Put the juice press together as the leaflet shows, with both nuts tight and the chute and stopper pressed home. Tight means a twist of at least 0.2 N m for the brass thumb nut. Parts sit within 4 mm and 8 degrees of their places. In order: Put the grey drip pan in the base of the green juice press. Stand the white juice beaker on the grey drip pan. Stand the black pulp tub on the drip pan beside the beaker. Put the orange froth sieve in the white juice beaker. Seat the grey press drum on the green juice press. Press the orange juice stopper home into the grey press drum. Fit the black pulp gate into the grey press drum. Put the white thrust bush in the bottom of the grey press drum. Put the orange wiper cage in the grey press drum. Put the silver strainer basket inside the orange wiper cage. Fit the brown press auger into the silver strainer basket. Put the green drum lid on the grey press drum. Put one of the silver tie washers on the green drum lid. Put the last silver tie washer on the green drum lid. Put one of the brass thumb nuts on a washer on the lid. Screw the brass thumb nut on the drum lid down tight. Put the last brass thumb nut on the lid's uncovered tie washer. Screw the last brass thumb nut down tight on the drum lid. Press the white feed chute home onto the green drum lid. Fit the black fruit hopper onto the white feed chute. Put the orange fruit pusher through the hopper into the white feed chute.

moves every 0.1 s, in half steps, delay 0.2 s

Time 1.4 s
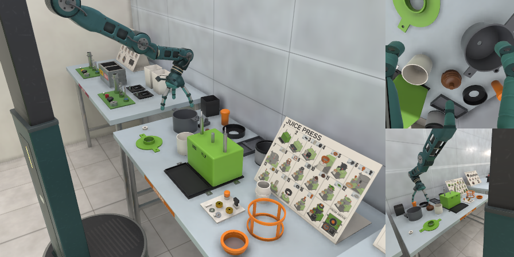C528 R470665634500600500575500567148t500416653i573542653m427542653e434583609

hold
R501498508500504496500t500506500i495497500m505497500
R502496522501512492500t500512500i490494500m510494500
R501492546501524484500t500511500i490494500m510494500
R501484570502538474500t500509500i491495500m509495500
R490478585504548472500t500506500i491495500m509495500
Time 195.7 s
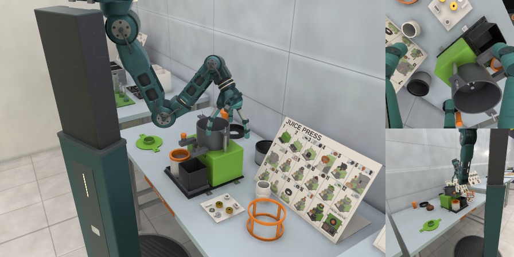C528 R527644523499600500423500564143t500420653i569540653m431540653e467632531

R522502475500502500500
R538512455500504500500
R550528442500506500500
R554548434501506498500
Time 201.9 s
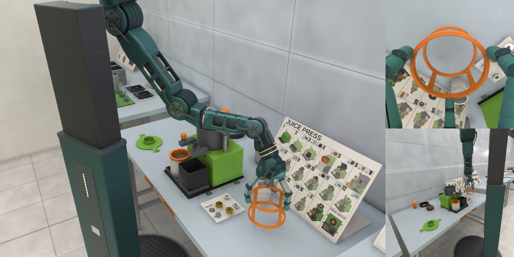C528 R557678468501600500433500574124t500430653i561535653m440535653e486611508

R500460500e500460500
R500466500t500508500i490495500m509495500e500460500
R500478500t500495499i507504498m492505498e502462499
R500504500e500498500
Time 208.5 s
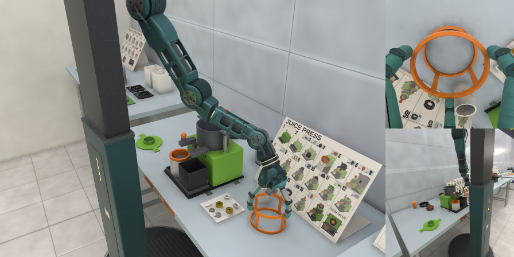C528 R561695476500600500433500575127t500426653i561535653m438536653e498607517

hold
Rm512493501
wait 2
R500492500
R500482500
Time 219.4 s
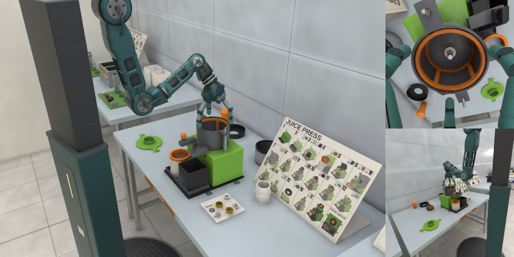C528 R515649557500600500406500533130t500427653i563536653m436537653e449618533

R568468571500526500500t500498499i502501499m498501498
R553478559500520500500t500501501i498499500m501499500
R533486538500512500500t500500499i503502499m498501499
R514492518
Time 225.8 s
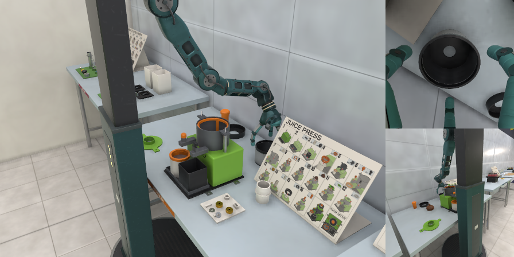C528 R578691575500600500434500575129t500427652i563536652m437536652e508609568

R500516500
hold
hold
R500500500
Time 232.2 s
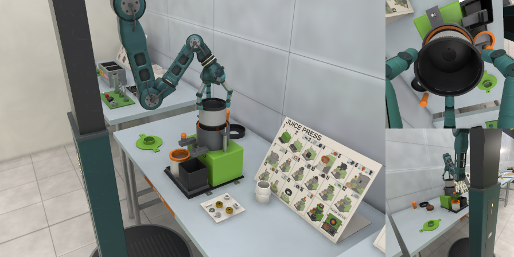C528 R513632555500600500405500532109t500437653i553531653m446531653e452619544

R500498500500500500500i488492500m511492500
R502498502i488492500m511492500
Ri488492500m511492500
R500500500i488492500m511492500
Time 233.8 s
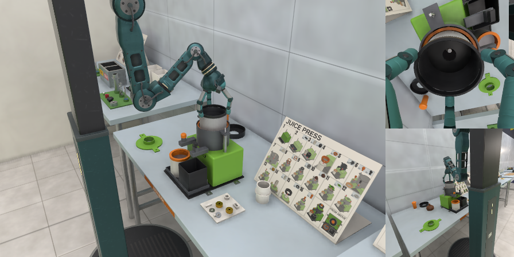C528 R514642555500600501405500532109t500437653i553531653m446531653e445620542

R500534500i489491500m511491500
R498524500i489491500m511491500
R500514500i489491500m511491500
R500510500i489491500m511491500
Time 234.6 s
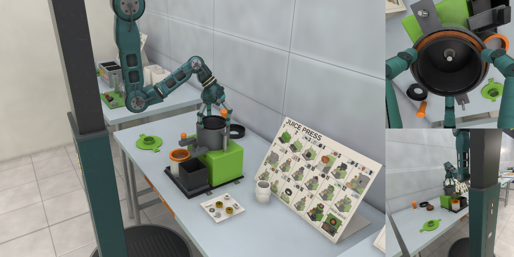C528 R514652555500600501405500532109t500437653i553531653m446531653e440620540

Ri489491500m511491500
Ri489491500m511491500
R500500500t500506500i491493500m508493500
Rt500502500i497498500m503498500
Rt500499500i501500500m499500500
Rt500499500i501501500m499501500
Rt500498500i502501500m499501500
Rt500498500i503502500m498501500
Rt500496500i506504500m496502500
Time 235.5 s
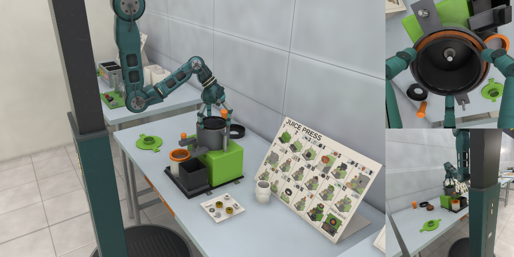C528 R514652555500600501405500532112t500434653i554531652m444532652e440620540

Ri507504500
Rt500498500i508505500m498501500
Ri508505499
Ri509505499
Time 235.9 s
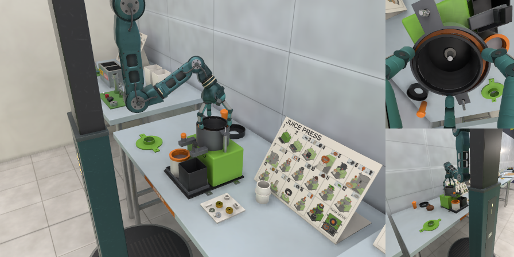C528 R514652556500600501405500532118t500431653i555532653m441534653e440620540

Ri509505498
Ri510506498
Ri511506498
Ri511507498
Ri512507497
Ri513507497
Rt500504500i505503499m502499500
Rt500506500i499499499m504498500
Rt500506500i498499499
Rt500499500i497498500m504498500
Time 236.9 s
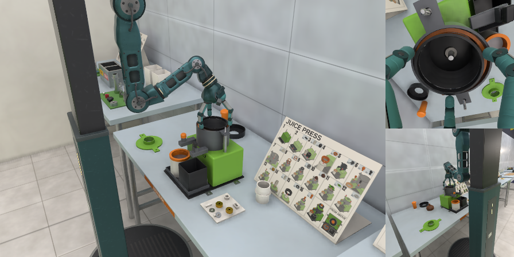C528 R514652556501600501405500532117t500433653i556533653m441534653e440620540

Rt500499500i499499500m501499500
Rt500503500i494497500m506497500
Rt500509500i490494500m511494500
Rt500511500i487492500m513492500
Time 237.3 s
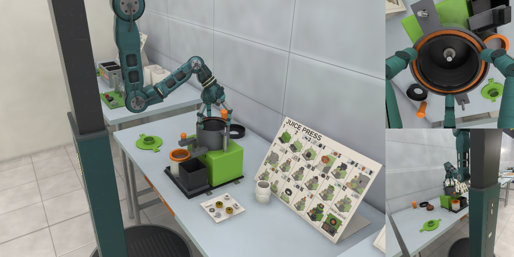C528 R514652555500600501405500532111t500434653i553531653m445532653e440620540

Rt500499500i503502500m499501500
Rt500497500
hold
Rm496502500
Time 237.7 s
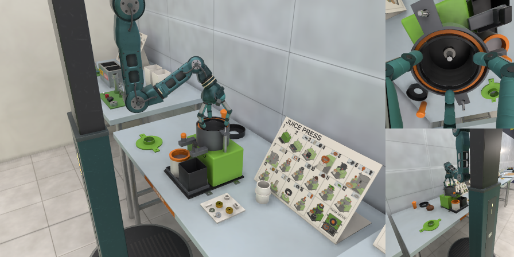C528 R514652555500600501405500532094t500441653i546527653m453527653e440620540

hold
R500498500t500505500i498499500m502499500
R500490500t500510500i493496500m508496500
R500478502500498500500t500513500i490494500m510494500
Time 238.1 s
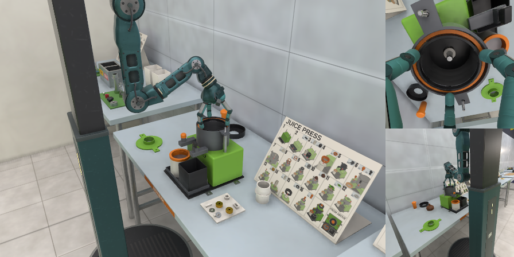C528 R514652555500600501405500532104t500440653i552530653m448530653e440620540

R505468517500492500500i490494500m510494500
R511464537500484500500i490494500m510494500
R518474564500474500500t500508500i490494500m510494500
R523488589500464500500t500512500i490494500m511494500
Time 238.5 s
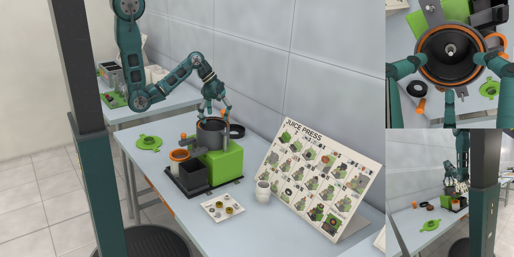C528 R515646559501600501403500526078t500452653i541524653m459524653e444620541

R518498606500458500500t500512500i489494500m511494500
R511504614500456500500t500513500i489494500m511494500
R505516611500458500500t500502499i497498499m503498499
R497528602502462500500t500506499i493496498m507496498
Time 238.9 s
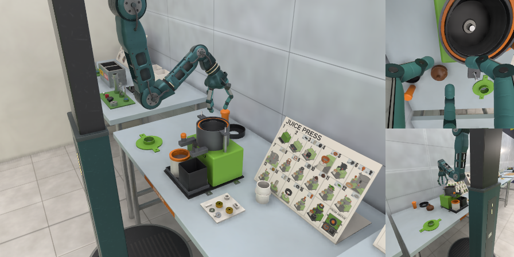C528 R519645581500600500400500496051t500466653i529517653m471516653e453619548

R490550589502468500500t500504500i497498500m503498500
R486572578502472500500t500503500i497498500m503498500
R485586570502476500500t500505498i494497498m506496498
R484592566502478500500t500501500i499500500m501500500
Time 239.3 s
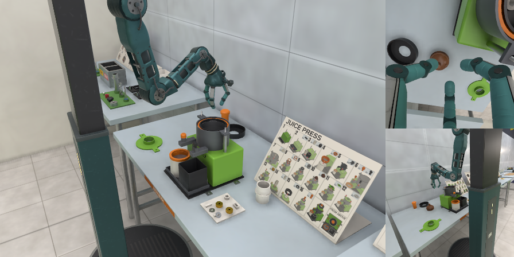C528 R517655601500600500404500471039t500471652i524514652m476514652e455618553

R483594562502478500500t500504499i496498499m504498499
R480596557502480500500t500499502i503501502m497502502
R479596551502482500500t500499501
R480590544502484500500m497502501
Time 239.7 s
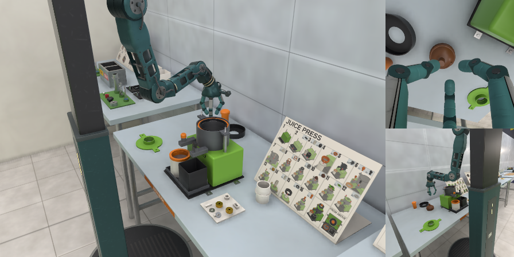C528 R513675615500600499410499456033t500474652i521512651m479512651e455618557

R486568531502488500500
R492544520502494500500
R496522509502498500500
hold
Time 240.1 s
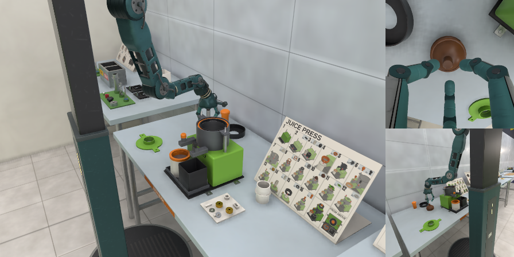C528 R510690622500600499415499448038t500472653i523514653m476514653e457616562

R500502498
hold
hold
R500508500
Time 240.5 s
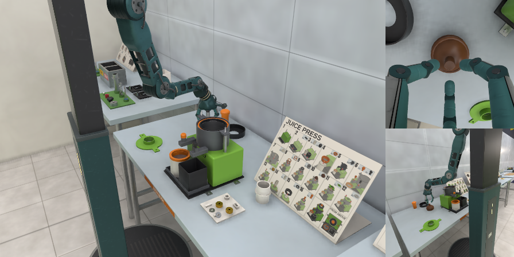C528 R510691623500600500415500447038t500472653i523514653m476514653e457616562

R500518500
R500528500
R502534500502500500500
R502530500
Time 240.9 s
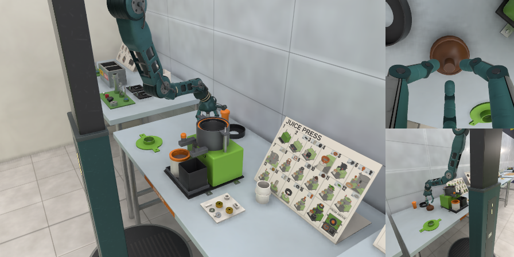C528 R510695623500600500415499448038t500472653i524514653m476514653e458615563

R500520500
hold
hold
hold
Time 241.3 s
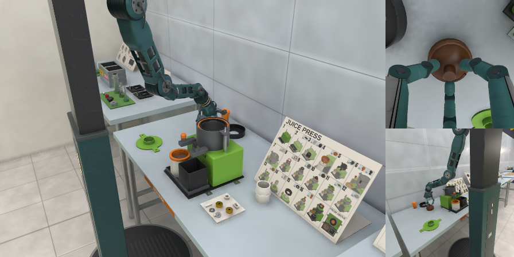C528 R510699623500600501415500447038t500472653i524514653m476514653e459615565

hold
Rt500506500i495497500m505497500
Rt500512500i490494500m510494500
Rt500512500i489494500m511494500
Rt500503499i495497498m504497498
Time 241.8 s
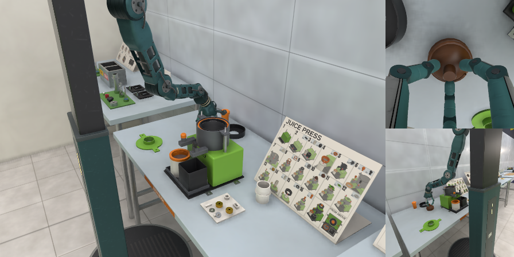C528 R510699623500600501415500447030t500478653i520512653m480512653e459615564

Rt500511494i485491491m515491491
Rt500519489i477487484m524486484
Rt500518491i480488487m522487487
Rt500518491i479488487m523487486
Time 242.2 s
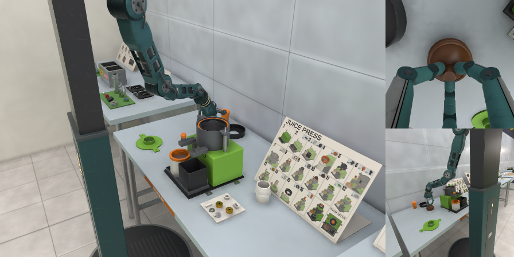C528 R510700623500600500415500447016t500484651i513508651m485508651e459615564

Rt500518490i479488486m523486485
hold
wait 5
R500490500
R502480500
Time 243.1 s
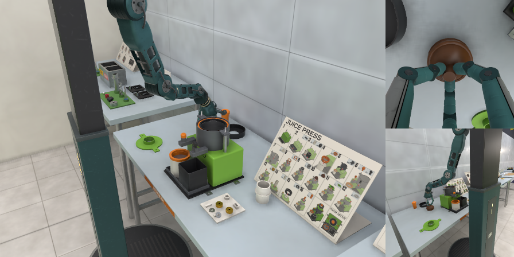C528 R510700623500600501415500447016t500484651i513508651m485508652e459615565

R505458495500502500500
R510436490500504500500
R519410482500508500500t500521488i476486483m526484481
R527396472500514500500t500524486i473484480m529482478
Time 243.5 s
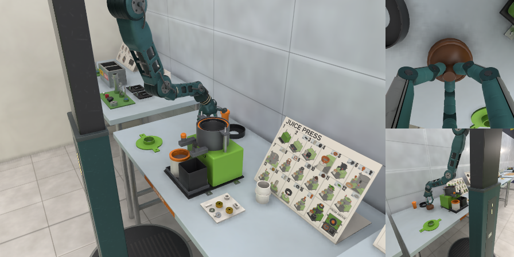C528 R511693622500600501414500448016t500484651i513508651m485508652e457616561

R533388467500516500500t500526484i470482477m531481475
R534388463498518500500i471482477m531481475
R535392457498520500500m531481475
R535396451498522500500m531480475
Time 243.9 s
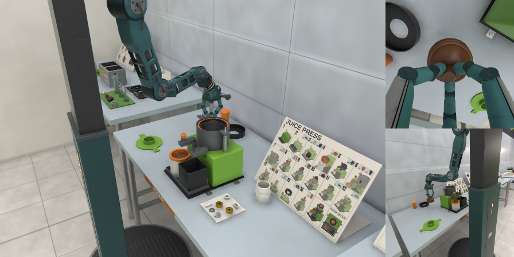C528 R517671616500600501410501457015t500484651i513507651m486508651e457617558

R535402438498524500500m531480475
R535408426498528500500m531480475
R529414417498530500500m531480475
R520420411498532502500m531480475
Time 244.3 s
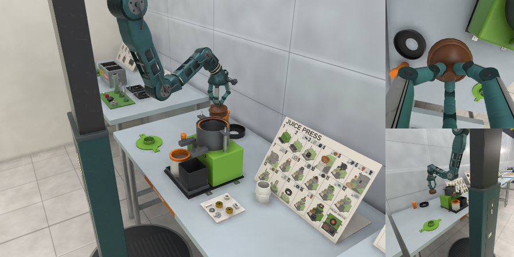C528 R524649604501600501404501473015t500484651i513507651m486508651e462616558

R506438403498534502500m531480475
R493456396498536500500m531480475
R475476389498536500500m531480475
R461492389498536500500m531480475
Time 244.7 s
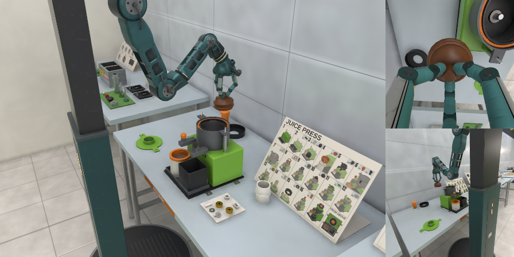C528 R527634584500600501400500497015t500484651i513507651m486508651e464616554

R452508399498536500500m531480475
R451520414498532500500m531480475
R465524442498522500500m531480475
R480520467498512500500i471483478m531480475
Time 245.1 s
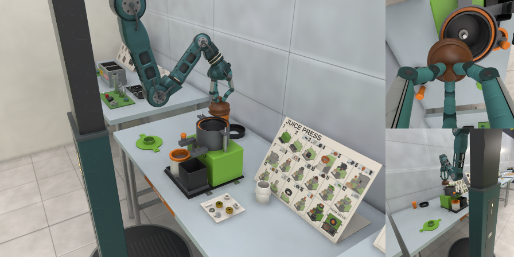C528 R518634562501600501403500523015t500484651i513507651m486508651e453619545

R492512487m531480475
R497504496498502500500m531480475
R500500500m531479475
Ri471482478m531479475
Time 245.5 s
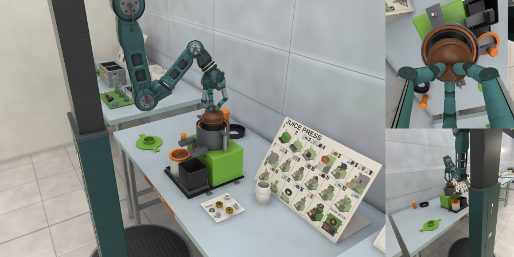C528 R514637555501600500405501531015t500484651i513507651m486508651e448620543

Ri471482478m531479475
Ri471482478m531479475
Ri471482478m531479475
R500500500i471482478m530479475
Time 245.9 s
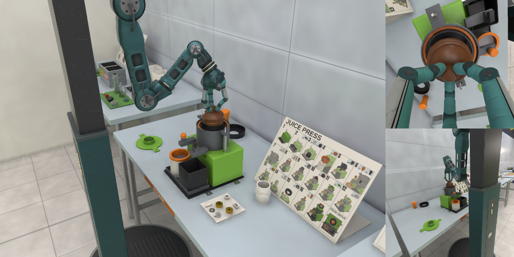C528 R514637555501600500405501531015t500484651i513507651m486508651e448620543

Ri471482478m530479475
Ri472482478m530479475
Ri472482478m530479475
Ri472482478m530479475
R498498500i472482478m530479475
R496500503500500502500i472482478m530479475
R496502503i472482478m530479475
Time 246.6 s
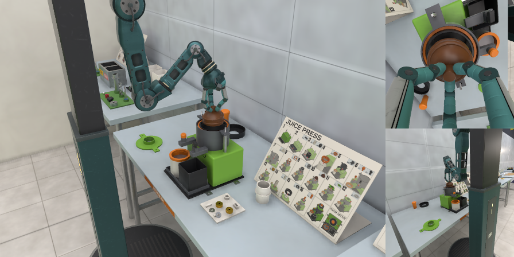C528 R514638555501600500405501531015t500484651i513507651m486508651e448620543

R500504502i472482478m530479475
R500506500i472482478m530479475
R498510500i472482478m530478475
R498514500i472482478m530478475
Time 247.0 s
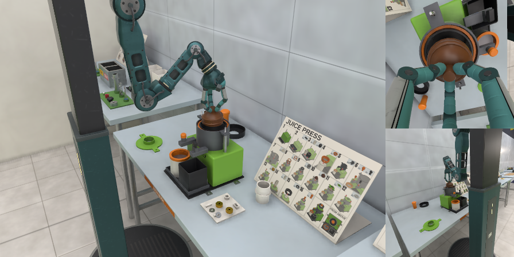C528 R514639556500600500405500531015t500484651i513507651m486508651e447620543

R500520500i472482478m530478474
R500530500i472482478m530478474
R500540500i472482478m530478474
R500540500t499526484i472482478m530478474
